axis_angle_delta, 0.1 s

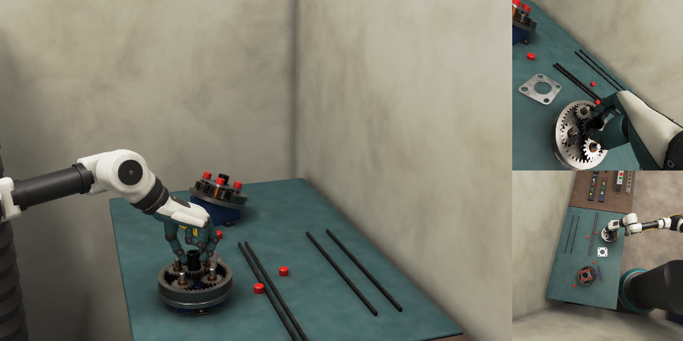R 439 -442 942, 7 -1 -100, 99 -9 7, 17, tips 15 32 124, 23 65 125, 5 64 125, -10 43 56, -22 42 51. Base. Camera 98 -1492 1491, 39 86 -33, 91 -42 -1

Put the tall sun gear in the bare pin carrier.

position: 0.0 0.0 -0.9; rotation: 0.97 0.05 -0.23 0.1; gripper: 0.3; thumb: 0.3 2.7 -1.1; index: -0.2 -1.5 -0.5; middle: 0.0 -1.3 -0.6; ring: 0.0 -0.1 0.0; little: 0.0 0.0 0.0
base: 0.0 0.0 0.0
